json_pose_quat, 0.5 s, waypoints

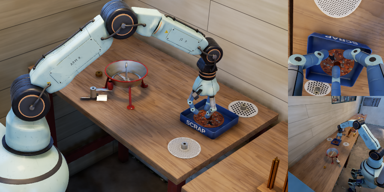R 516 -272 83, 0 -1 -100, 25 97 -1, 34, tips 0 -25 147, 22 13 146, -22 13 146. Base. Camera -658 -1165 1102, 58 60 -55, 73 -68 2
{"arm": {"position": [0.516, -0.272, 0.083], "rotation": [0.002, 0.127, 0.992, -0.005], "gripper": 0.034, "thumb": [0.000, -0.025, 0.147], "index": [0.022, 0.013, 0.146], "middle": [-0.022, 0.013, 0.146]}, "base": [0.000, 0.000, 0.000]}

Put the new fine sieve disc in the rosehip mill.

{"arm": {"position": [0.384, -0.315, 0.087], "rotation": [-0.002, 0.127, 0.992, -0.003]}}
